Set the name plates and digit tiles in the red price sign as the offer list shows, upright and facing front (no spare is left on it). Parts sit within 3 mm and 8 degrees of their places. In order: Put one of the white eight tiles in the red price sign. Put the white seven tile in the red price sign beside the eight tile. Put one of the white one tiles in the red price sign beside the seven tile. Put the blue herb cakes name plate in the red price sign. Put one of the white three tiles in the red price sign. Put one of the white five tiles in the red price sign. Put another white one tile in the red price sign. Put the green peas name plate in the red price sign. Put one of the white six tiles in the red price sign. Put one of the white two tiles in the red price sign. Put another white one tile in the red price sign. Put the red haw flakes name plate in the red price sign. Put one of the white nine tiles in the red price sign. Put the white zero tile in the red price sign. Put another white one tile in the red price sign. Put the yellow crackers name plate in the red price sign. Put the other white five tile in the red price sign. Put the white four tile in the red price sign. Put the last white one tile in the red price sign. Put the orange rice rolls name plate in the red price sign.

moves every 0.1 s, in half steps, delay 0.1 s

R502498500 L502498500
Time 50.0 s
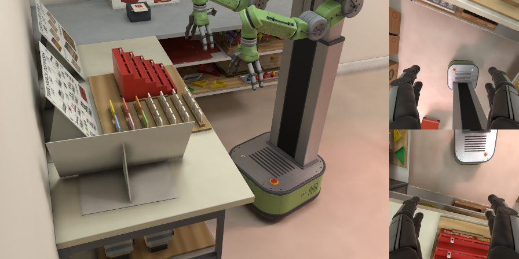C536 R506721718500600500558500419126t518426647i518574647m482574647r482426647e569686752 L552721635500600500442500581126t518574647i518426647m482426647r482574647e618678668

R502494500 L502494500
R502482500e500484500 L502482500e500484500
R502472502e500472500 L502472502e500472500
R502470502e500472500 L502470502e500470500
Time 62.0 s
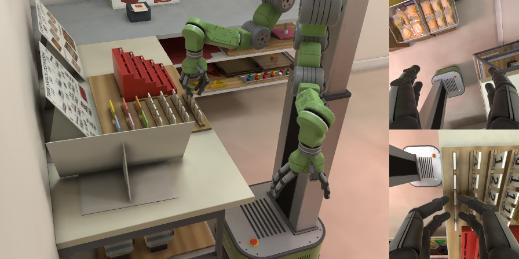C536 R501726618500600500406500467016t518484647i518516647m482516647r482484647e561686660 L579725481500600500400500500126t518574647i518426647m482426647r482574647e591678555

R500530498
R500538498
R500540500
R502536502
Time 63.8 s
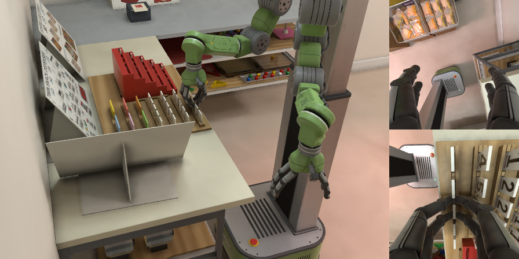C536 R500738617500600500406500467000t518492647i518508647m482509647r482491647e561692661 L578725481500600500400500500126t518574647i518426647m482426647r482574647e591678555

Rt500505497i500491495m500489495r500511495
R502492502t500506496i500490494m500487493r500513493
R502480502m500488494r500512494
R500464502
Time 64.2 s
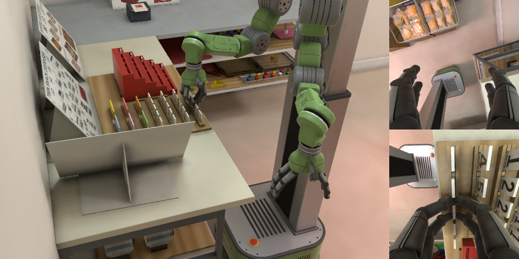C536 R500737617500600500406500467000t519495646i518505645m482508647r482492647e561691661 L578725481500600500400500500126t518574647i518426647m482426647r482574647e591678555

R502450502
R500440502
R500440504t500507497i500490495m500487494r500513494e494460495 Le500502500
R488446517t500508496i500488494m500485493r500515493
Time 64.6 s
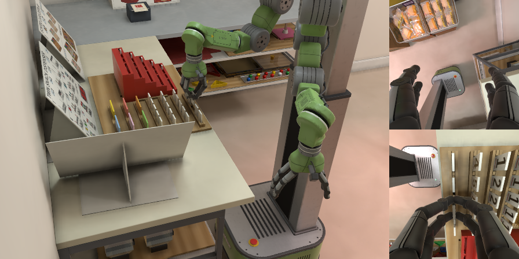C536 R500728617500600500406500467000t519494646i518506645m482508646r482492646e560688660 L578725481500600500400500500126t518574647i518426647m482426647r482574647e591678555

R476458534t500507497i500490495m500487494r500513494
R458476556t500506497i500491496m500489495r500511495
R444488573
R437498586
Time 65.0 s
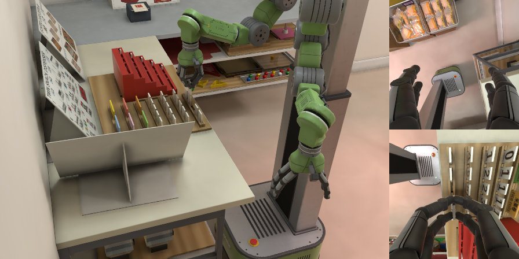C536 R497720621500600500406500467000t519494646i518505645m482508646r482492646e559681659 L579725481500600500400500500126t518574647i518426647m482426647r482574647e591678555

R436500592t500507497i500490495m500487494r500513494
R438500596t500508496i500488494m500485493r500515493
R442500599t500509495i500487493m500484492r500516492
R448500601
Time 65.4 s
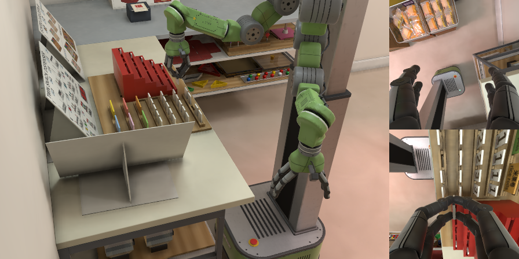C536 R482719641501600499406500467000t519494646i518505645m482508646r482492646e553680659 L578725481500600500400500500126t518574647i518426647m482426647r482574647e591678555

R453500604
R457500606i500487494
R461500609
R465500609
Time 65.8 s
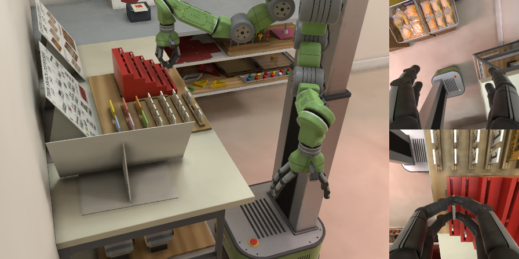C536 R472719662500600499406500467000t519494645i518505645m482508646r482492646e546678661 L578725481500600500400500500126t518574647i518426647m482426647r482574647e591678555

R469500609
R471500610
R475504604
R481512585
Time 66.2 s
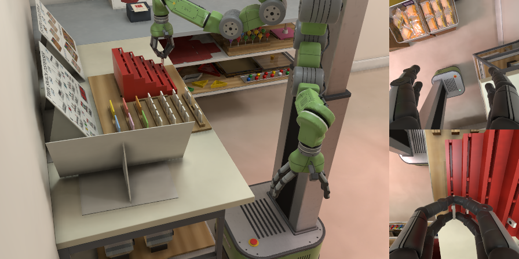C536 R465719684501600499406500467000t519494645i518505645m482508646r482492646e537677667 L578725481500600500400500500126t518574647i518426647m482426647r482574647e591678555

R488520563
R494530536
R499536514
R502532502
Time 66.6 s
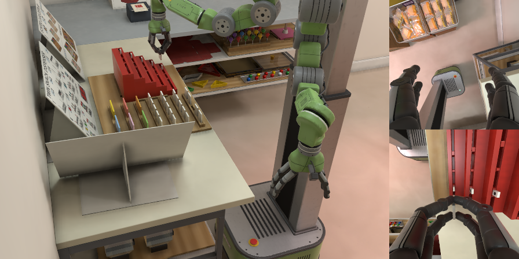C536 R462724698500600500406500467000t519494645i518505645m482508646r482492646e532678671 L578725481500600500400500500126t518574647i518426647m482426647r482574647e591678555

R502520500
R502508500
hold
R502500500
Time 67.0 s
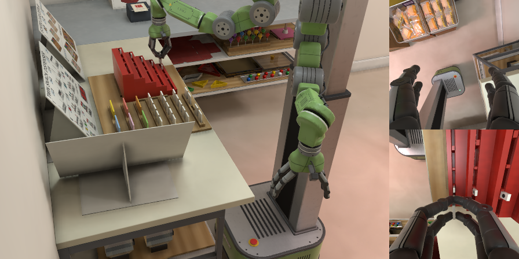C536 R462728698500600500406500467000t519494645i518505645m482508646r482492646e533680671 L578725481500600500400500500126t518574647i518426647m482426647r482574647e591678555

hold
R502500500
R502506496502500502500
R503514494504500504500
R502522496
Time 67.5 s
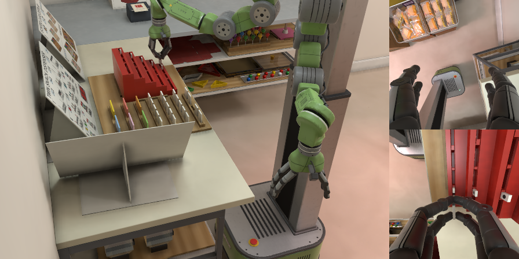C536 R462730698499600501406500467000t519494645i518505645m482508646r482492646e533681671 L578725481500600500400500500126t518574647i518426647m482426647r482574647e591678555

R502526500
R502522500
R502518500
hold
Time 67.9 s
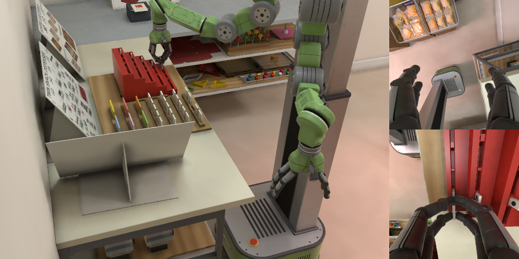C536 R462734698498600502406499467000t519494645i518505645m482508646r482492646e535683670 L578725481500600500400500500126t518574647i518426647m482426647r482574647e591678555

hold
hold
hold
hold
Rt500507496i500489494m500486493r500514493
